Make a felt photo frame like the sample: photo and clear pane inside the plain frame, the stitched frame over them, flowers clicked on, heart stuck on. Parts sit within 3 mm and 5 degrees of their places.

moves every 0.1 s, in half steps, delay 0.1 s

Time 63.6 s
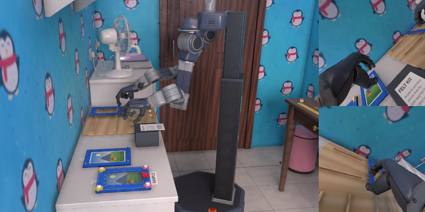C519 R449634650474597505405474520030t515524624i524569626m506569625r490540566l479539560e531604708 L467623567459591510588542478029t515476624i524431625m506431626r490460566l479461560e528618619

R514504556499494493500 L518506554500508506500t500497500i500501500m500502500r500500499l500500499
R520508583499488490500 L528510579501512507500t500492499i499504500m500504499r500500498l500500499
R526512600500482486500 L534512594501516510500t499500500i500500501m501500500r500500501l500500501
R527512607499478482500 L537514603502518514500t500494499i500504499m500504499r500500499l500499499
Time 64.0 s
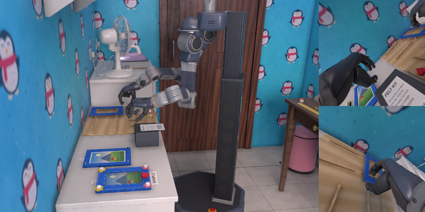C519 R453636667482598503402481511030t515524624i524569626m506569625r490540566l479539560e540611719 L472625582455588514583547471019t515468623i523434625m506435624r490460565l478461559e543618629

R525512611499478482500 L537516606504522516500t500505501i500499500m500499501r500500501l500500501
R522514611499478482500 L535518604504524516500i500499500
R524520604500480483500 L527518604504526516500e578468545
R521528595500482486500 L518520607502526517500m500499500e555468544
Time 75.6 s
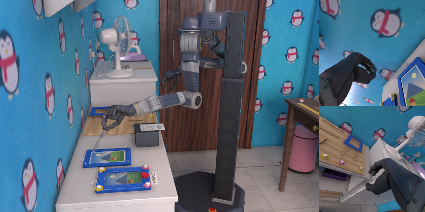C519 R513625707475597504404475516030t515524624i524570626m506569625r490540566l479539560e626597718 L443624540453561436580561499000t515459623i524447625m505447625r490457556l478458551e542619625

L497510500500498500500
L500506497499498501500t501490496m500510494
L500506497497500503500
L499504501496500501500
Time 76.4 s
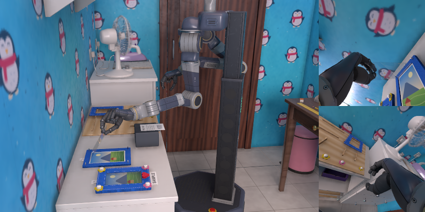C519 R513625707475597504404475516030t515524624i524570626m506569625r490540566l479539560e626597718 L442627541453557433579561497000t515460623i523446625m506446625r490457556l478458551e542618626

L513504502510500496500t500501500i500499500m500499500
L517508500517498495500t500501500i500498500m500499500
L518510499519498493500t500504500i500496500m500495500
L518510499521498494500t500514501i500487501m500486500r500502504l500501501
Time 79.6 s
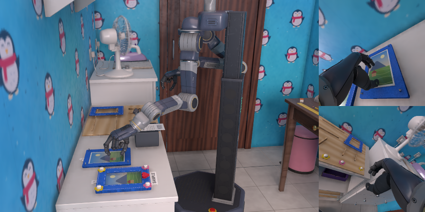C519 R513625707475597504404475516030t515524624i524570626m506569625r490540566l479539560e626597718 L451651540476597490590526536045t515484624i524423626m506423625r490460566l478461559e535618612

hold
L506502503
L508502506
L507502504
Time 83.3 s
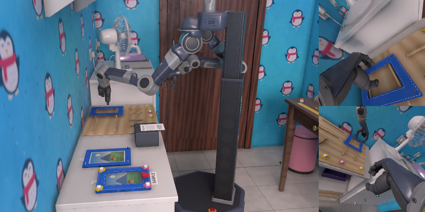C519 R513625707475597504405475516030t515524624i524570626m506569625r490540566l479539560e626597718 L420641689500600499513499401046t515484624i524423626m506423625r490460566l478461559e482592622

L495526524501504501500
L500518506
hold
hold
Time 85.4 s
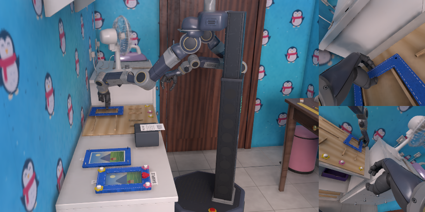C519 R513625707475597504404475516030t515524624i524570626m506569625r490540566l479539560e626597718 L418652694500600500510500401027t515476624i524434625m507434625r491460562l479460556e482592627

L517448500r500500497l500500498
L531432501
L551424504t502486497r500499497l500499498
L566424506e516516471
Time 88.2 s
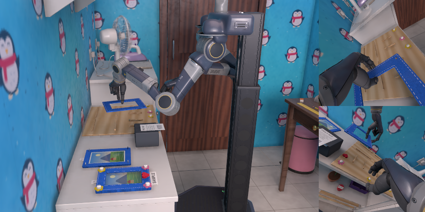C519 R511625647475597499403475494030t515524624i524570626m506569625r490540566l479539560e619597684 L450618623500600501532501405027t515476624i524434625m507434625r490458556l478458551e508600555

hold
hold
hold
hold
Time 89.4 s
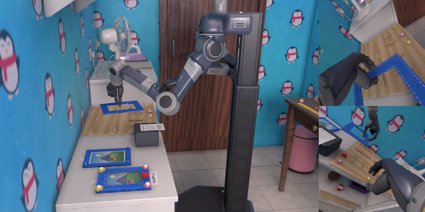C519 R511625648475597498403475494030t515524624i524570626m506569625r490540566l479539560e619597684 L444622614500600500530500405027t515476624i524434625m507434625r490458556l478458551e510600551

L455534397499510501500
L453534395497510500500
L455534394497510500500
L463534394499510501500
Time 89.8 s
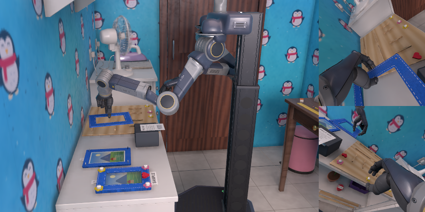C519 R511625648475597498403475494030t515524624i524570626m506569625r490540566l479539560e619597684 L434630592501600500523500403027t515476624i524434625m507434625r490458556l478458551e507595546

L478536392499510501500e487472471
L510536397499510501500e508488465
L544534404499510501500
L569534421500508500500
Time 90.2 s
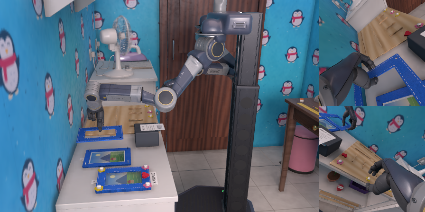C519 R511625648475597498403475494030t515524624i524570626m506569625r490540566l479539560e619597684 L434639566500600500515500401027t515476624i524434625m507434625r490458556l478458551e510594539

L575530440499506499500
L558530465497504500500
L530526482
L511516495
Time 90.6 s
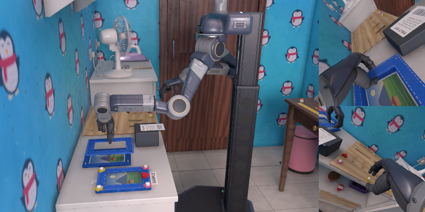C519 R511625648475597498403475494030t515524624i524570626m506569625r490540566l479539560e619597684 L445645557500600499512499401027t515476624i524434625m507434625r490458556l478458551e520600537

hold
hold
hold
hold
hold
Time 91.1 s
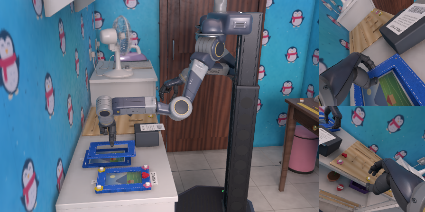C519 R511625648475597498403475494030t515524624i524570626m506569625r490540566l479539560e619597684 L446646556500600499512499401027t515476624i524434625m507434625r490458556l478458551e520600537

hold
L503496503
hold
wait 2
L490504501499502499500
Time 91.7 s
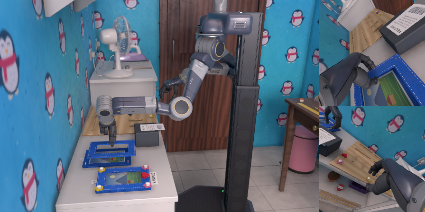C519 R511625648475597498403475494030t515524624i524570626m506569625r490540566l479539560e619597684 L446646556500600499512499401027t515476624i524434625m507434625r490458556l478458551e520600537

L479510501496502498500
L476512498494500500500
L480514499494500500500
L490512501
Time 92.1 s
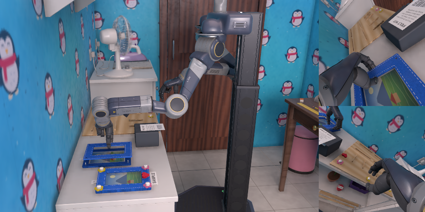C519 R511625648475597499403475494030t515524624i524570626m506569625r490540566l479539560e619597684 L441649556501600495511495401027t515476624i524434625m507434625r490458556l478458551e515597537

L499512501
L503510500
L503508500
L501508501
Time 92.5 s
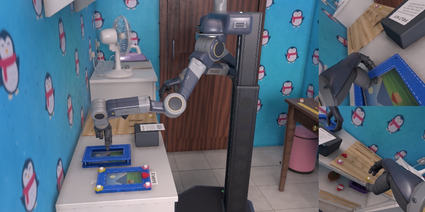C519 R511625648475597498403475494030t515524624i524570626m506569625r490540566l479539560e619597684 L441652556501600495511495401027t515476624i524434625m507434625r490458556l478458551e515597538

L501508501
L501502501503500500500
L503498500507500502500
L501496499510500502500
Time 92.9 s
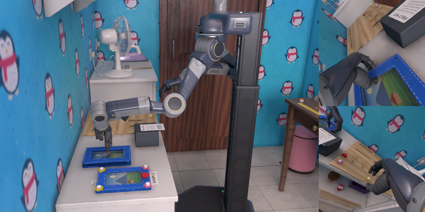C519 R511625648475597498403475494030t515524624i524570626m506569625r490540566l479539560e619597684 L441653556501600498511497401027t515476624i524434625m507434625r490458556l478458551e515597538

L503496497510500502500
L503496500507500502500
Lt501486497i499507499r500499500
hold
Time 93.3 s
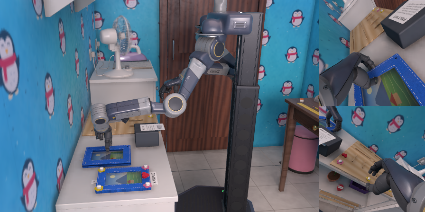C519 R511625648475597499403475494030t515524624i524570626m506569625r490540566l479539560e619597684 L441652556500600503511503401027t515476624i524434626m507434625r490457556l478458551e515597538

L501498501
R503500503
R504500518 L501502501t500489497i499506498m499504499
R506502538499502499500 L501504501t500492499i500504499m499503500
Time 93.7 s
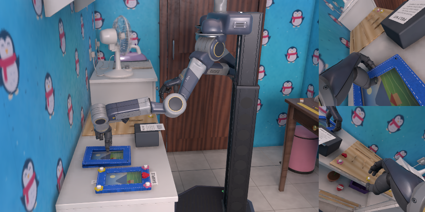C519 R511625651475597498403475495030t515524624i524570626m506569625r490540566l479539560e619596685 L441653556500600503511503401027t515476624i524434626m506434625r490457556l478458551e515597538

R512506565499504496500 Lt500497500i500501500m500501500
R515508588500504494500 Lt500501500i500499500m501500499
R514508602500504494500 L503502500t500502500i500498500m501498499
R513508606500506494500e521456557 L503498500t500503500i500497500m500497500
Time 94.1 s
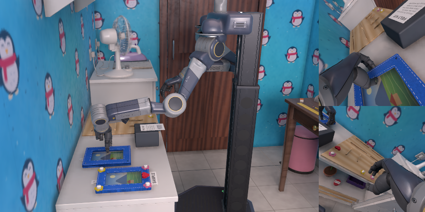C519 R514627667479598498402479497030t515524624i524570626m506569625r490540566l479539560e625588692 L441653556500600503511503401030t515478624i524432626m507432625r490457556l478458551e514597538

R514510608500508494500e514452564 L501484501t500505500i500496500m500496500
R514510608500510494500e509448565 L503466509t500506500i500492500m500494500r500502503l500501504
R514508608502510493500e507450554 L510452534500496500500t500502500i500494499m500495500r500503504l500501503
R514508608500510492500e506460533 L521450566500492500500t500494500i500504499m500504500r500502509l501502508
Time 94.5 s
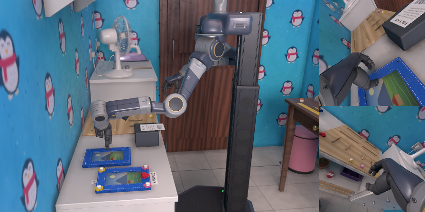C519 R516629690484599499401484503030t515524624i524570626m506569625r490540566l479539560e627577706 L441647559500600503512503401042t515483624i524425626m507426625r490459559l478459553e516598538

R515508609500510492500e505474517 L527464590500490500500m500505500
R514508608500510492500e503488509 L530482604500488500500t500494500i500505500e530534526
R513508606500510492500e498502504 L529492610500486500500i499500500
R513508606500510492500e493516498 L529496610500484500500t501494499i499502500m499503499r500500499l500500499
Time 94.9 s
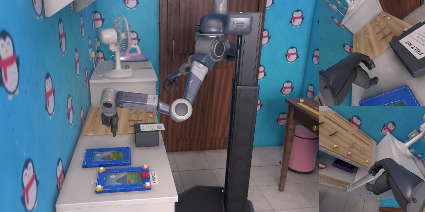C519 R519631714490600500401490510030t515524624i524570626m506569625r490540566l479539560e627573709 L447642581500600502521502402030t515476624i524431625m507431625r490460566l479461559e523605544

R514510605499508493500e487532493 L531498611500482500500t500499500i500501500m500501500r500500501l500501500
R514508605499508493500e480546491 L531498611500480500500t500496499i500503499m500502499r500500499l500500499
R514508605500508494500e471556492 L529498610501480499500t500499500i501500500m500500501r500500501l500500501
R514508602502508493500e460560496 L529498610501480499500t500501501m500499501
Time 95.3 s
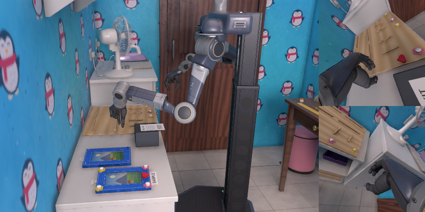C519 R523634740496600500401496517030t515524624i524570626m506569625r490540566l479539560e623582708 L454641608500600502536502407024t515472624i524433625m506433625r490460566l479461559e528611552

R514508599502506493500e455554504 L529498610500478500500t500502501i500499501m500499501
R514508591500504494500e463526522 L531498608500478500500
R511506570500504497500 L531498608500478500500
R507502545 L531498608500478500500
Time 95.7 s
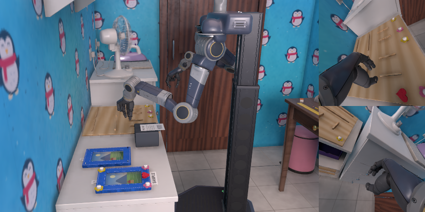C519 R525635758500600499402500520030t515524624i524570626m506569625r490540566l479539560e615589712 L461641632500600501551501414026t515474625i524432626m506432626r490460566l479461560e528612559

R505500520 L531498608500478500500
R503498503 L530498607500478500500
L530498607501478501500
L531498608501478501500
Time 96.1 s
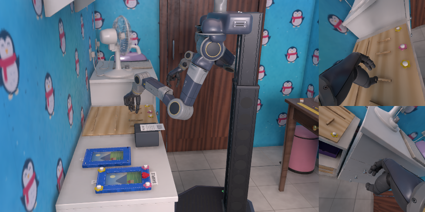C519 R525635759500600500402500520030t515524624i524570626m506569625r490540566l479539560e615588713 L467641656500600500564500423026t515474625i524432626m506432626r490460566l479461560e522611569

L531498608500478500500
L529498610500480500500
L529498610500480500500
L531498608503482500500e471460591
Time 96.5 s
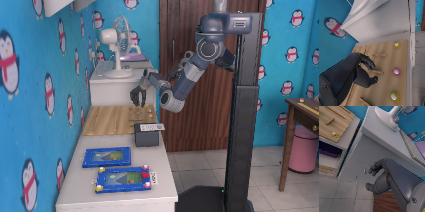C519 R525636759500600500402500520030t515524624i524570626m506569625r490540566l479539560e615588713 L473641681500600499575499434026t515474625i524432626m506432626r490460566l479461560e513605586

L532498607503484500500
L531500606500486500500
L530506601500488500500
L526516588501490501500
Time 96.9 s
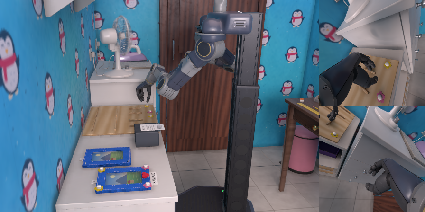C519 R525635759500600500402500520030t515524624i524570626m506569625r490540566l479539560e615588713 L479642701501600499581499441026t515474625i524432626m506432626r490460566l479461560e512594607

L518524554
L509526521
L503518503
hold
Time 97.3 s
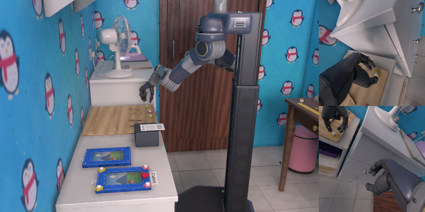C519 R525635759500600500402500520030t515524624i524570626m506569625r490540566l479539560e615588713 L481647709500600499582500443026t515474625i524432626m506432626r490460566l479461560e515590616

hold
hold
hold
R501498499
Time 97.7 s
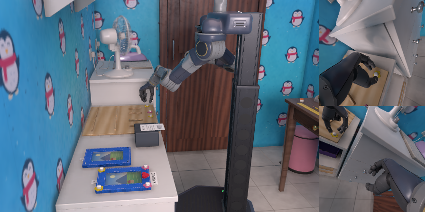C519 R525636759500600500402500520030t515524624i524570626m506569625r490540566l479539560e615588713 L481647709500600500582500443026t515474625i524432626m506432626r490460566l479461560e515590616

L500498494
R503496497
hold
L503498497500498500500
hold
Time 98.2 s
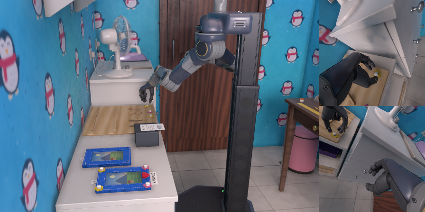C519 R525635759500600500402500520030t515524624i524570626m506569625r490540566l479539560e615588713 L481647709500600500582500443026t515474625i524432626m506432626r490460566l479461560e515591615

hold
R500498497 L499510496
L496522496t500495500i500505500m500505500
L499524496t500494500i500506500
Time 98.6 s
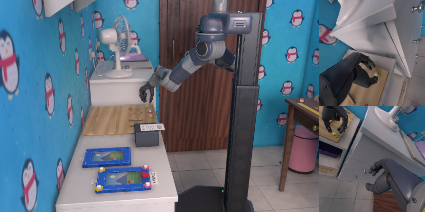C519 R525635759500600500402500520030t515524624i524570626m506569625r490540566l479539560e615588713 L480649708500600499583499444026t515474625i524432626m506432626r490460566l479461560e515591615

L500518497t500494500i500506500m500506500
Lt500495500i500506500m500506500
Lt500495500i500506500m500506500
Lt500500499i500506500m500500499
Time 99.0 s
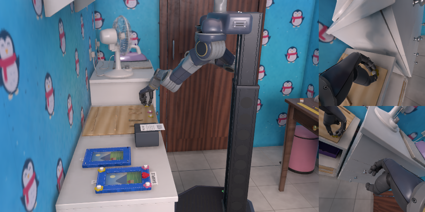C519 R525635759500600500402500520030t515524624i524570626m506569625r490540566l479539560e615588713 L480652709500600500583500444011t515467625i524441626m506441626r490460566l479461560e516591616

L502500496t500497499i500502499m500501499
Lt500492497i499502498m500503498r500500498l500500498
Lt500493498i499501499m500503499r500500497l501500497
Lt501496499m500502500
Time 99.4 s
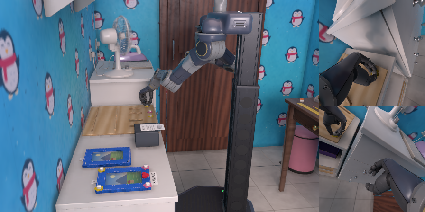C519 R525635759500600500402500520030t515524624i524570626m506569625r490540566l479539560e615588713 L480652708500600500583500444008t515465624i524442625m507441625r490460564l479461558e516591616

Lr500500497l501500497
Lr500500497
Ll500499498
Lt500496499m500502499r500499498
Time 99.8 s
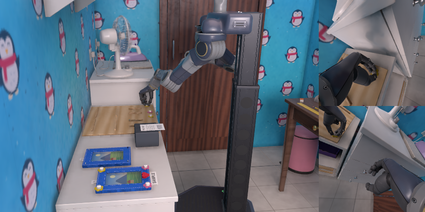C519 R525635759500600500402500520030t515524624i524570626m506569625r490540566l479539560e615588713 L480652708500600500583500444008t515465624i523442625m507441625r490460561l479461555e516591616

hold
L501498499
L501488499
L501476499
L500464497
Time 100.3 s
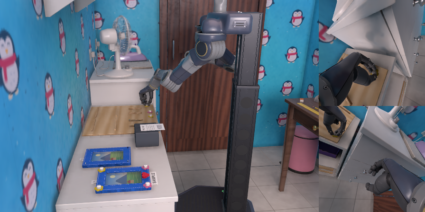C519 R525635759500600500402500520030t515524624i524570626m506569625r490540566l479539560e615588713 L480651708500600500583500444008t515465624i523442625m507442625r490459560l479460555e515591615

L501458499
L501462499
L501474499
L502486496
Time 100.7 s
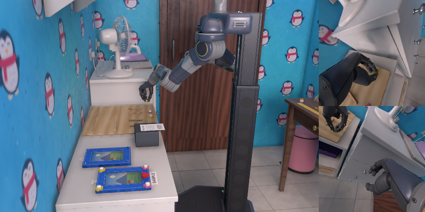C519 R525635759500600500402500520030t515524624i524570626m506569625r490540566l479539560e615588713 L480643708500600500583500444008t515465624i523442625m507442625r490459560l479460555e514590615

hold
hold
hold
B499504500
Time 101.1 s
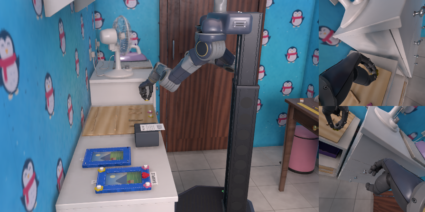C519 R525635759500600500402500520030t515524624i524570626m506569625r490540566l479539560e615588713 L480642708500600500583500444008t515465624i523442625m507442625r490459560l479460555e514590615

B497516501
B495532501
L502496490503500500500 B493545501
L502494487 B491551501
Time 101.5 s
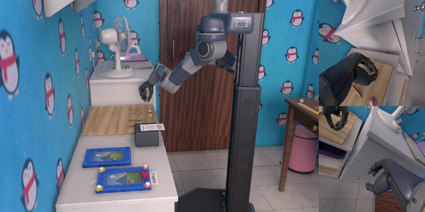C519 R526635744500600500402500520030t515524624i524570626m506569625r490540566l479539560e616588700 L481643693500600500583500444008t515465624i523442625m507442625r490459560l479460555e514591602

B491550502
B493543501
B496529501
B498512500
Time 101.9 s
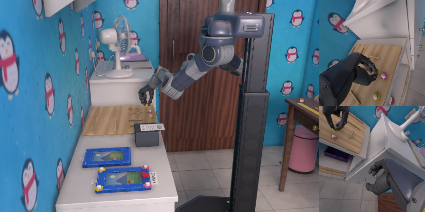C519 R526634726500600501402500519030t515524624i524570626m506569625r490540566l479539560e616588682 L481642675500600501583500444008t515465624i523442625m507442625r490459560l479460555e516590583

hold
hold
hold
hold
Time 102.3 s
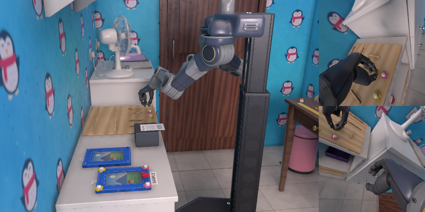C519 R526636729500600499402500519030t515524624i524570626m506569625r490540566l479539560e616588682 L481643678500600500583500444008t515465624i523442625m507442625r490459560l479460555e516590583

hold
hold
hold
hold
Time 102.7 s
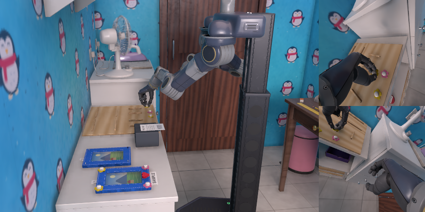C519 R526635727500600500402500519030t515524624i524570626m506569625r490540566l479539560e616588682 L481642676500600500583500444008t515465624i523442625m507442625r490459560l479460555e516590583

hold
L493498481
L484498460500502500500
L469498435500506500500
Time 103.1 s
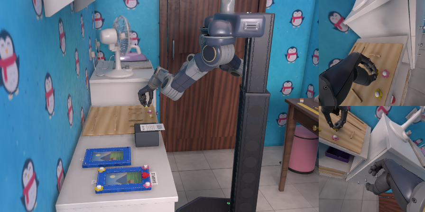C519 R526635728500600500402500519030t515524624i524570626m506569625r490540566l479539560e616588682 L479642671500600500582500443008t515465624i523442625m507442625r490459560l479460555e515592579

L460498417500508500500
L453500404500510500500m499503498
L452500397500512500500t501496499l500500499
L451498395500514500500t501495499i500502499r499499499l500499499
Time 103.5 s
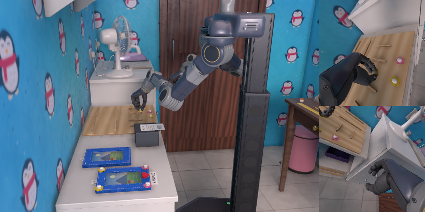C519 R526635728500600500402500519030t515524624i524570626m506569625r490540566l479539560e616588682 L470642653500600500578500438008t515465624i523442625m506442624r491459560l479460554e513601561

L451498395500514500500m500503499r499499498e502522421
L449498397500514500500i500503499l500499499
L449500397500516500500
L448500395500516500500l500500499
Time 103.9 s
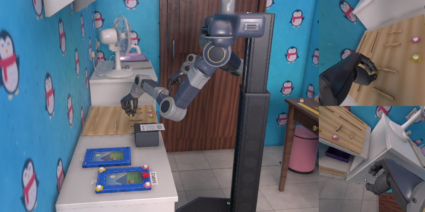C519 R526635728500600500402500519030t515524624i524570626m506569625r490540566l479539560e616588682 L457642628500600501570501428007t516465624i524443625m506443624r490458558l478459553e515606545

L449498394500516500500t500494498r500499499
L451498395499518501500
L449498397499518501500
L449500397499518499500
